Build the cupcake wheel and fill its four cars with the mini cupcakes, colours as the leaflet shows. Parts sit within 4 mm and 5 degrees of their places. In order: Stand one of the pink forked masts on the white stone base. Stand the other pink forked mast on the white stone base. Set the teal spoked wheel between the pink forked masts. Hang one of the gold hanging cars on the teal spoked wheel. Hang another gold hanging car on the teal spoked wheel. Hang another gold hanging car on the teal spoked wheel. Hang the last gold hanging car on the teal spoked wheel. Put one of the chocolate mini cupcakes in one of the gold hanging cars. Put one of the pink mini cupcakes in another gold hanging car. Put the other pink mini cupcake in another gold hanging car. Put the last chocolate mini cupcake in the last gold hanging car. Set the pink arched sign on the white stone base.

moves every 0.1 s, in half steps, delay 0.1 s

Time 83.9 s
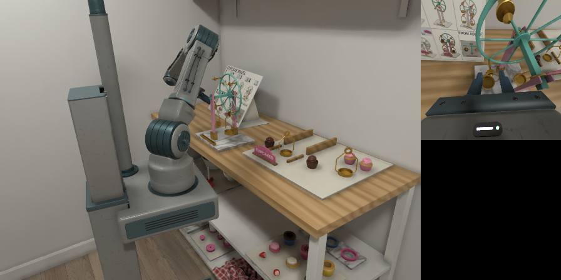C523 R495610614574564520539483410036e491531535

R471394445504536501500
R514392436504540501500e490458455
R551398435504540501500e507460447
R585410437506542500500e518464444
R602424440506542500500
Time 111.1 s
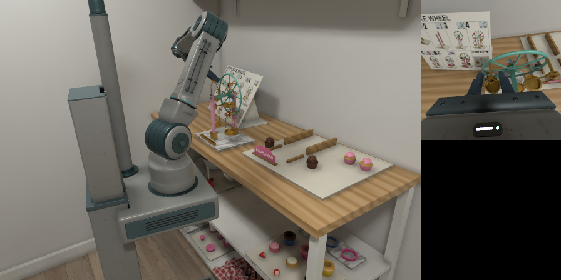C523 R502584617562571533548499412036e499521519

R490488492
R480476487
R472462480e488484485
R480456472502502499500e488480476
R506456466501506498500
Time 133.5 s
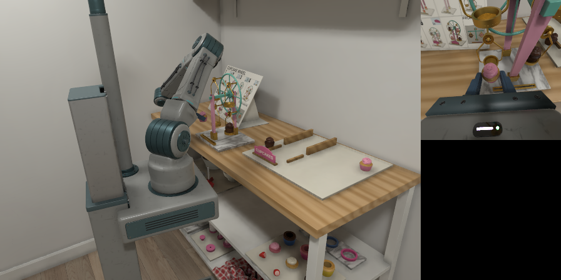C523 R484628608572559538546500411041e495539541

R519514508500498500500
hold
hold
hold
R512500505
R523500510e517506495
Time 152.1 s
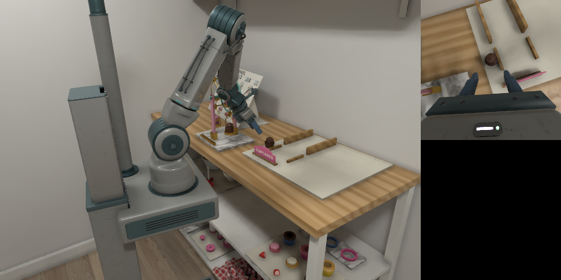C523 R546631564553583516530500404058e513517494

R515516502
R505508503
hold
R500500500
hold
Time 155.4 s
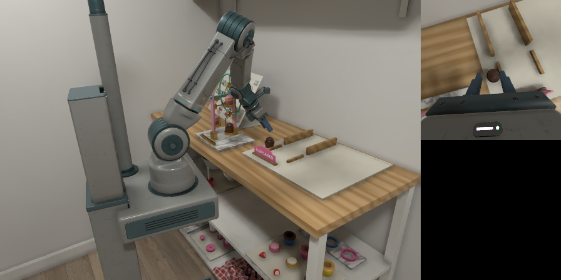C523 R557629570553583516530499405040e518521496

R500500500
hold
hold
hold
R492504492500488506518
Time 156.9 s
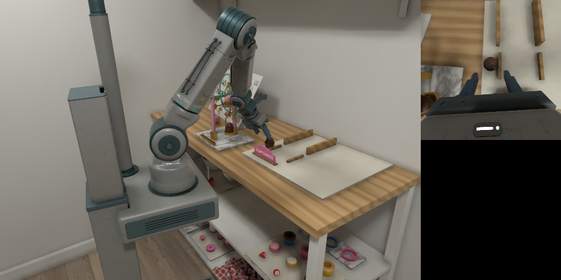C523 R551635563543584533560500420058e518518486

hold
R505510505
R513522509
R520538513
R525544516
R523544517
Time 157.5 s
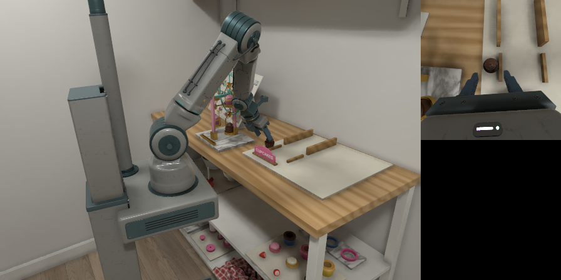C523 R552638564543584533560500420058e522522488

R519538516
R513526509
R509514504
hold
hold
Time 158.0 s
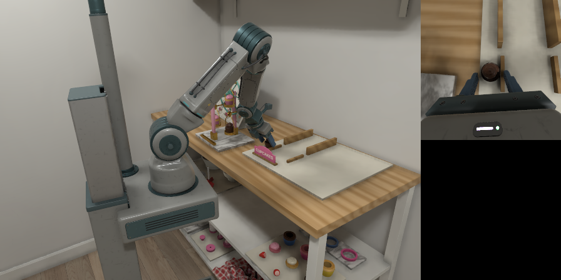C523 R557647567543584532560500420058e530530491

hold
R500500500499500498482
hold
hold
hold
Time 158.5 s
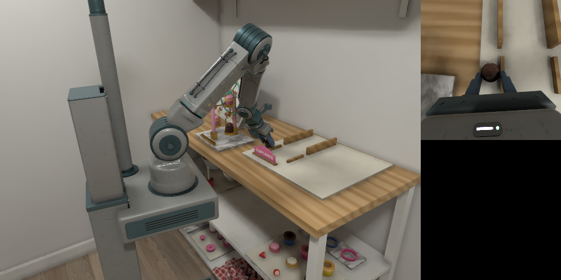C523 R557647567544584532560499420042e530530492

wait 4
R498484501
R499464502
R502440506
R502428508
R503428512e455458485
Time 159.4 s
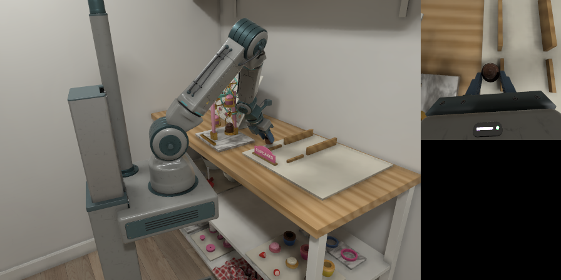C523 R557641568544584532560499420040e525525491

R501438512501502502500
R504464507
R501486504
hold
hold
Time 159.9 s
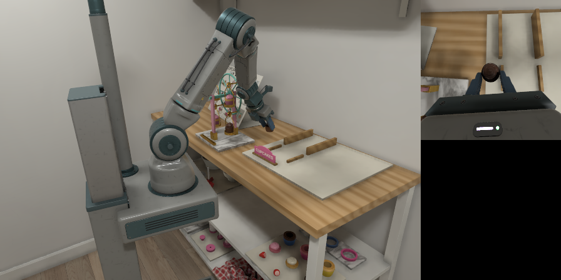C523 R558629570544584532559500420040e518519489

hold
R501492502
R502480506
R502462514
R499446521
R496426534500502500500
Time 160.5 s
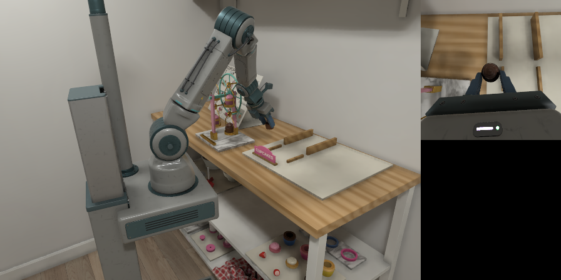C523 R558625571544584532559500420040e516518488

R493410543
R484402550500502500500
R476400550500504500500e481488499
R467402548e478488504
R460402544500504500500e473488507
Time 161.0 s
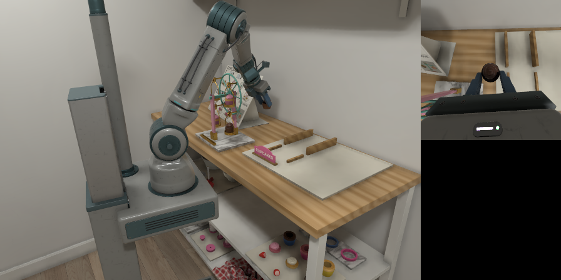C523 R555603582544584531558500418040e511514487

R448406540e467484509
R439410536500504500500e465484509
R432414532e464484511
R423418530500504500500e462486512
R417424530e463488516
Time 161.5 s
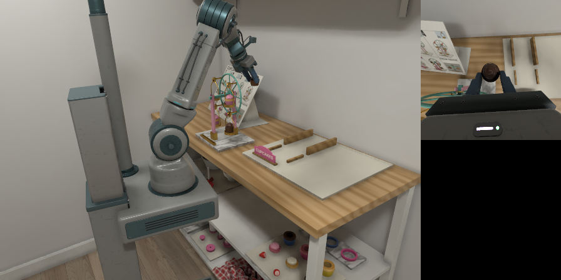C523 R542580592545584530555500417040e503510489

R412432529500504500500e466492519
R408444528e469494523
R400454530500504500500e470498528
R394468530e474500534
R392484528499504498500e475504540
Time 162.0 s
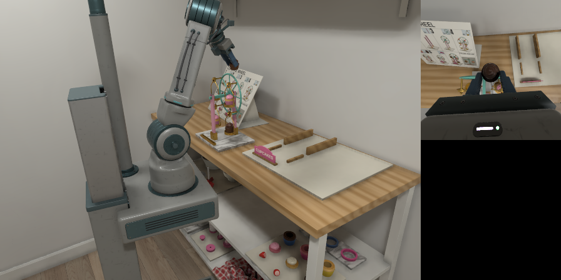C523 R522564599546584529553500415040e494508495

R393506526
R395526525500504500500
R409552522
R425576520500504500500
R451596511
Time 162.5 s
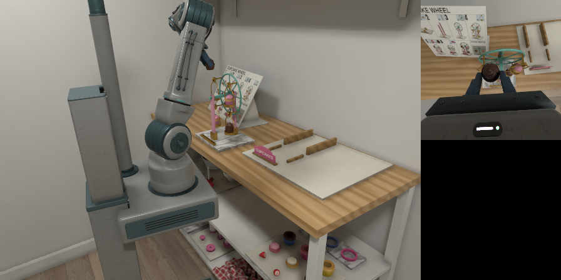C523 R492566606548584527550499414040e489510506

R471606508500502500500
R492600502502502501500
R502588501e518522528
R507564502500502500500
R507544502
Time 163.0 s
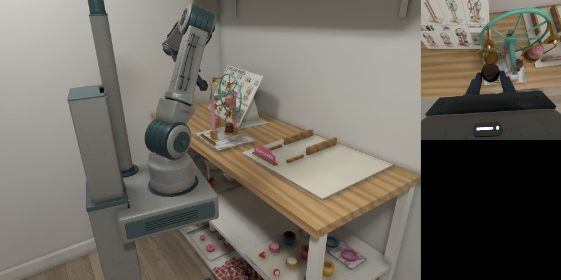C523 R486591608548584526548500412040e490515515

R505524503
R502514499
R502506499
hold
hold
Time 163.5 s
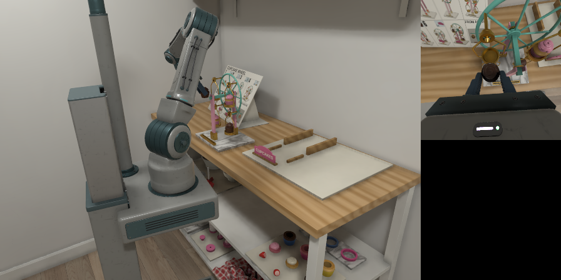C523 R487598609549584526548499412040e492518518

hold
hold
R511498503
R523498510
R535500516
R540500519
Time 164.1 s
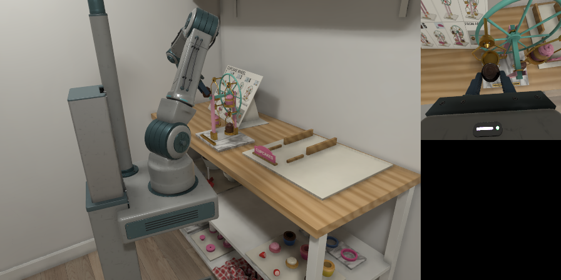C523 R490597610549584526548499412040e492518518

R542500520
R538502519
R526510514
R512520507
R505520503
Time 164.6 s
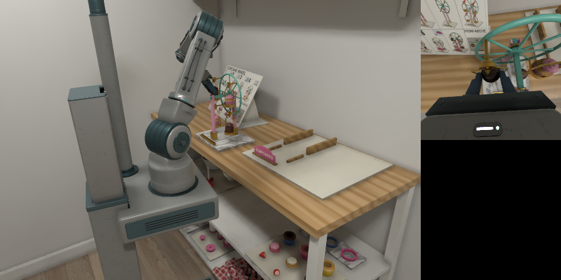C523 R498598614548584525548499412040e496521520

R502512501
R500504500
hold
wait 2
R499500498500500500504
hold
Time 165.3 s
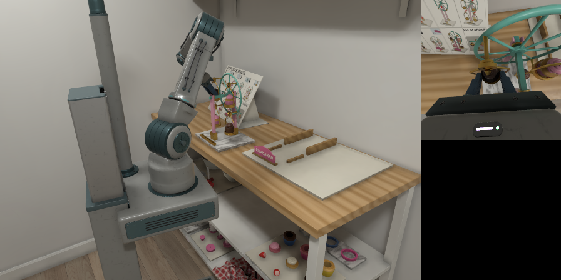C523 R499601615549584526548499412040e496522521

hold
hold
hold
hold
R488494493
R473486484
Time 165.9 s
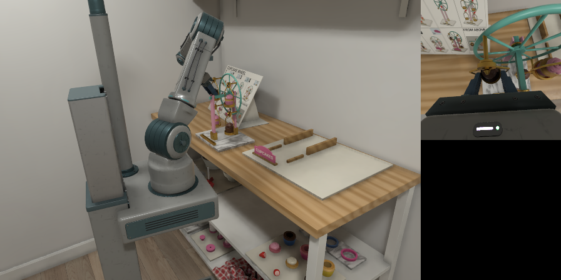C523 R499601615549584526548499412044e496522521

R457466478502496499500
R454446481502492499500
R463420491502484501500e488472462
R478404504502476501500
R503394512504472501500
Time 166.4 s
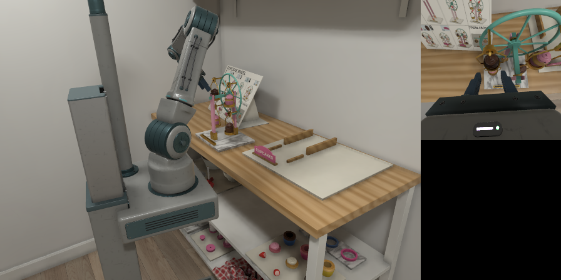C523 R489591611547583529553500415044e492516515

R524392514504472501500
R549398504504474501500
R568408493507476502479
R581418485511478501500e526484431
R588424481512480499500e528488433
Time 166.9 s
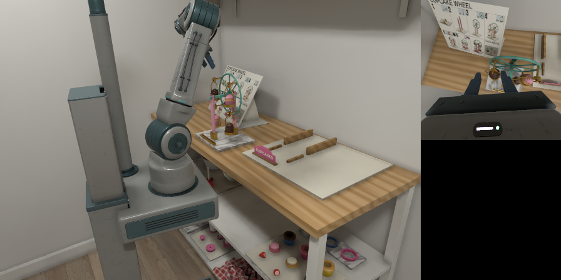C523 R497565612538582543571504430042e494510501

R594434480516482498500e528492433
R590442479518484497500
R558462485512490499500
R524484496
hold
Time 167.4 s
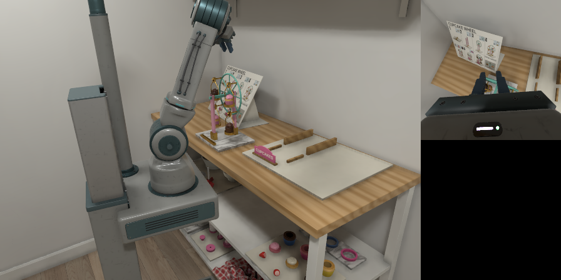C523 R517550608531576557580511441023e500508486

R498502501499500498500
hold
hold
R500502500501502502500
R505508497499504504500
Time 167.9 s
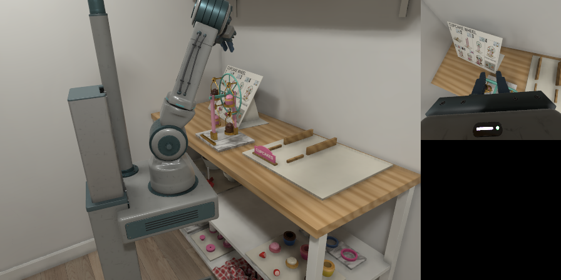C523 R518549608531575558581511442023e500508486

R514520490499512511500
R523538484497522519500
R531554475494532526500e505504505
R537568468492540533500e506504507
R543580458492550539500e510504506
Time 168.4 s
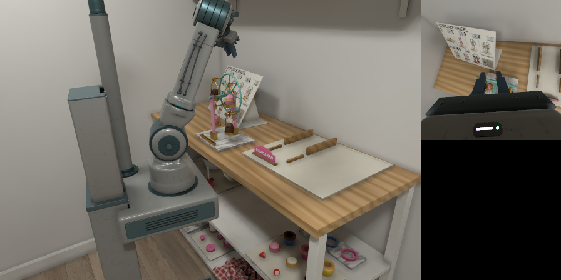C523 R522556605529580552570519431023e501509486

R548590446489562546500e514506507
R549598434488574551500e514508507
R545604426485582553500e517510508
R542606417484592556500e519512510
R538606409482602556500e519512510
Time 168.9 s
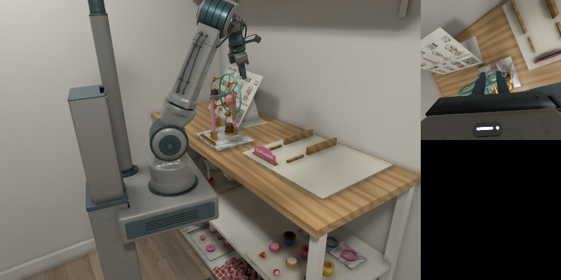C523 R532577592519592533519529406023e504511487

R533602403477610556500e519512510
R526594400475616554500e519512510
R519586400470622553500e519514510
R516576401468626552500e519514510
R511566406466628550500e519514508
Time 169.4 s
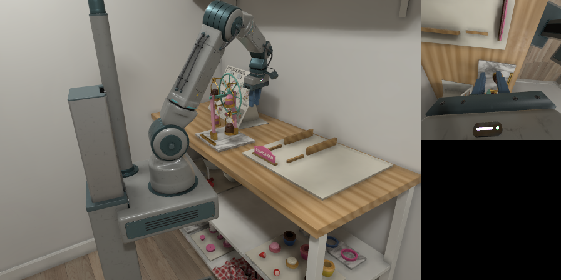C523 R541605566486599509419494441023e509514489

R510556413463630549500e519512508
R510548419461630547500e519512508
R514538426458628546500e516512506
R515530432460624545500e516512504
R520522441462618543500e514510505
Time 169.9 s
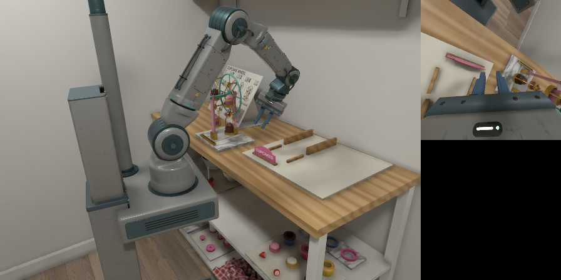C523 R544618544455588513428455552023e514517491

R523514446464612543500e512508505
R529508451467606542500e510508506
R532506457471600539500e509508504
R535504460474590536500e507506502
R534500462479580532500e507506502
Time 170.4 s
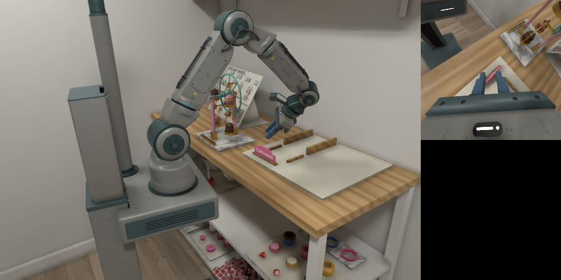C523 R550622531448577538522469593023e516519492

R533498467483572529500e505504503
R531496469486562526500e503502503
R528494474489552521500e502502501
R524496479494540516500e501502502
R515496486497528511500e501500502
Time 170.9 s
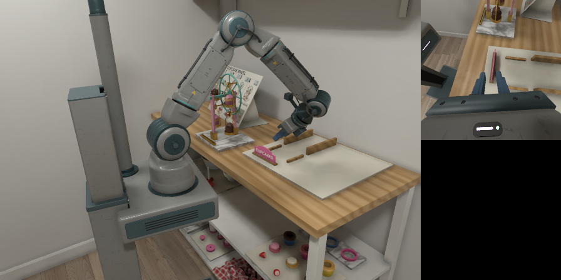C523 R557622523457572555574493567023e518520493

R510498491498516507500
hold
R501500498498502501500
hold
hold
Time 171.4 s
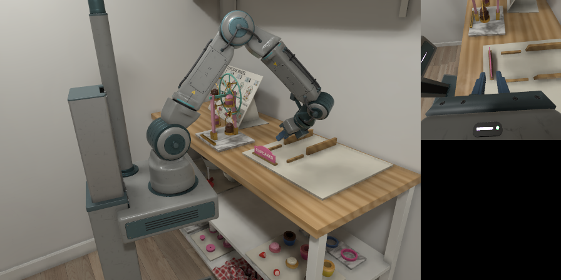C523 R561621520463570560585500552023e518520493

hold
R499512502
R495526505
R492544510
R489554515
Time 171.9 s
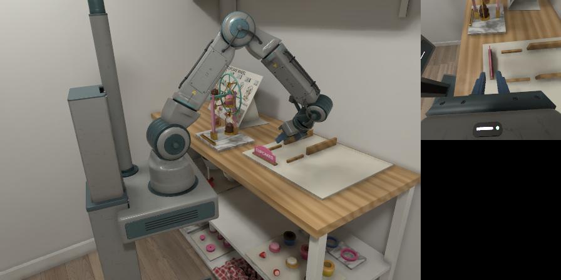C523 R560624521463571560585501552023e519521493

R485566521
R481572523
R482568527
R484558525
R487544520
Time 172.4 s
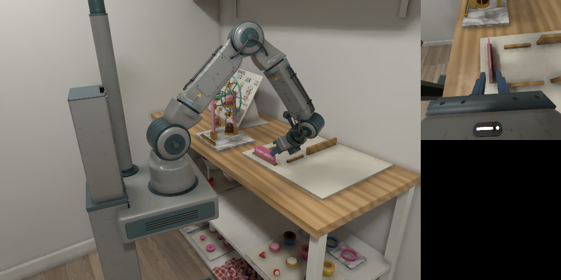C523 R556641527463571560585501552023e525528497

R491532515
R494518510
R497508505
hold
hold
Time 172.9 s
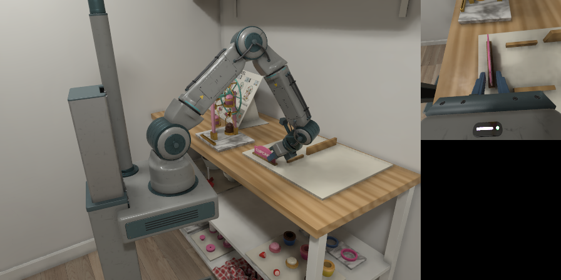C523 R554647530463571560585501552023e528532500

R500500500500500500476
hold
hold
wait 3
R500488500
R498474501
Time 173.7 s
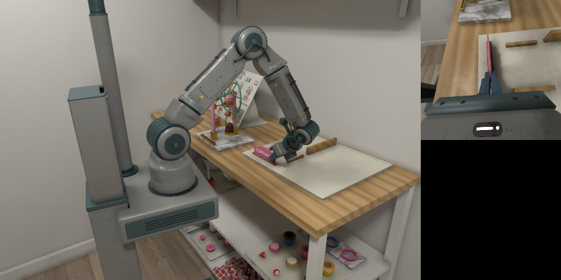C523 R554647530463571560585501552003e528532500

R491456504
R478448510e458464498
R450452523e445456502
R423462539500502500500e437452504
R397476549e433452503
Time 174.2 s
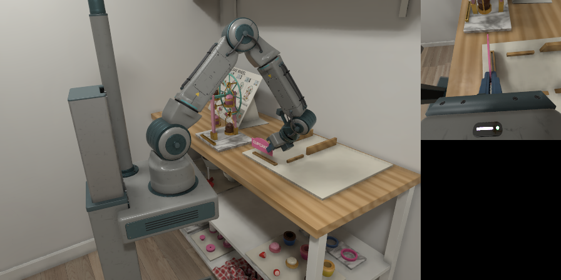C523 R550637532463571560585501552003e520524499

R384486555500502500500e431458504
R379492560501502502500
R381494566501504502500
R388494577
R397494587502502499500
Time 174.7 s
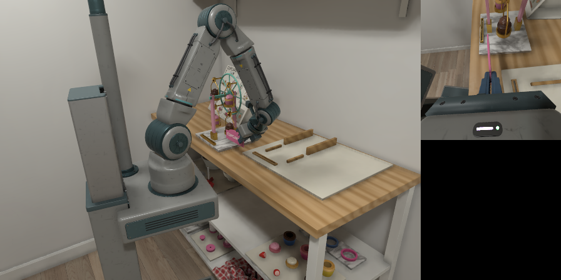C523 R521633547464571561587501550003e503514501

R411494602502502499500
R425498608
R436504605500502500500
R446514595500504500500
R462528568e493522551
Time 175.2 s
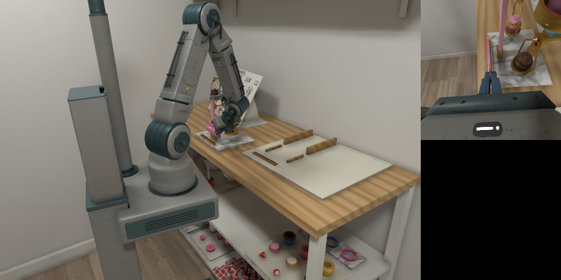C523 R500633572465571561587501549003e493512508

R480536540
R494532518
R500520506
R500510500
R500504500
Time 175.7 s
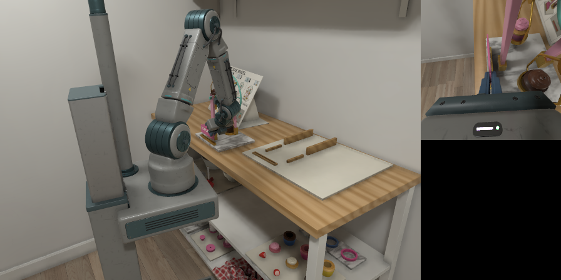C523 R494640582466571562588501547003e493517517

hold
hold
hold
R501502498497500497500
R503506495494502491500
R503510495492502492500
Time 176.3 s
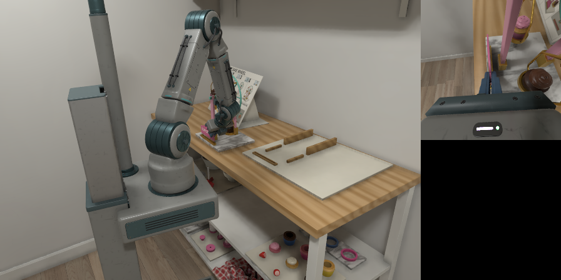C523 R494641581467572561588500547003e493517517

R501510498
R500510500499500498500
R499508502
R499508502502500499500
R501506502502500501500
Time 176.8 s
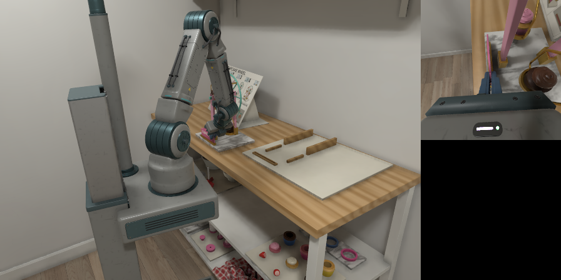C523 R494643581470575559588498547003e492518518

R502508499503500503500
R502510499505500503500
R502510499
R502508499
R502506499500500500500
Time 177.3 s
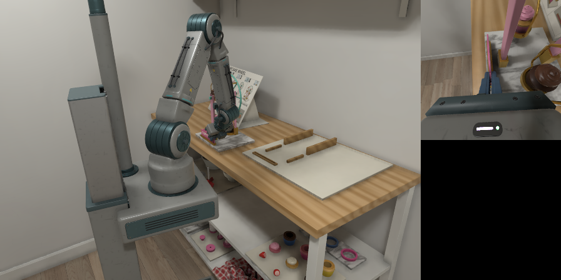C523 R494645581469572562588498547003e494520520

hold
hold
hold
hold
R501500498496500499500
R501502498
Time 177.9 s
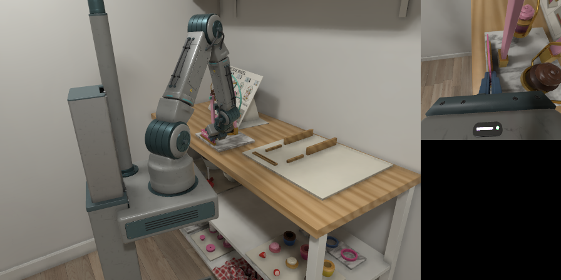C523 R494645581468572562588499547003e495520521

R501504498
R500506500
hold
hold
R500496500
R500490500
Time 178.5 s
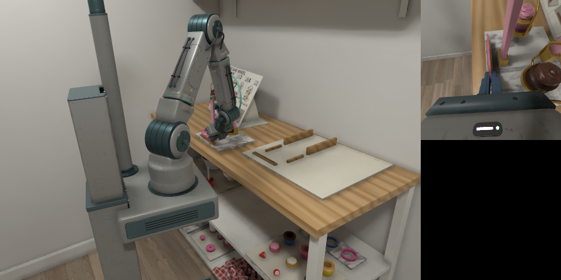C523 R494646581468572562588499547003e495520521

R500488500
hold
hold
hold
R500494500499500498500
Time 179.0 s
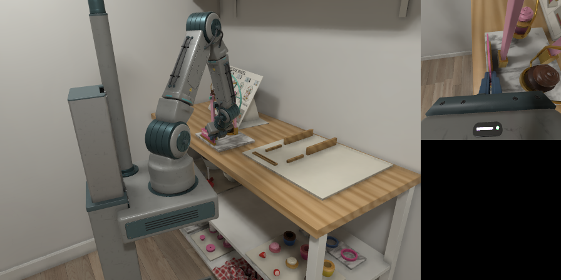C523 R494644581469573561588499547003e494519519

R500488500
R500488500
hold
hold
hold
R501500498498500499500
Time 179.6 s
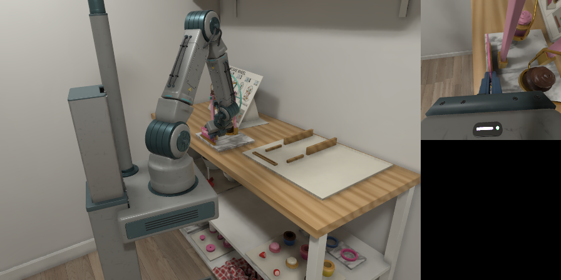C523 R494642581469573560588499547003e493518518

R501500498495500497500
R502500499495500495500
R502506499
R500510500
R499510502
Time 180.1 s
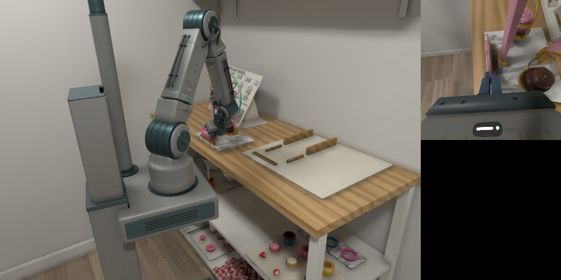C523 R495643581471576558588498547003e492517518

R499506504
R501500502
hold
hold
hold
